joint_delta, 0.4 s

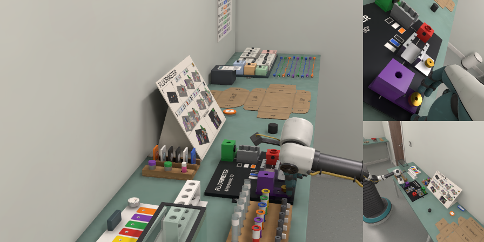R joints 25 3 74 -34 -96 84, 489 -361 26, 0 0 -100, 0 -100 0, 39, tips 14 19 125, 23 73 126, 6 74 125, -10 40 66, -22 39 59. Torso joints 428. Base. Camera 426 906 670, 27 -90 -34, -96 -27 -3

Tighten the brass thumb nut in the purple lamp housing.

R518499474499507505500t500500500i500501500m500500500r500500500l500500500
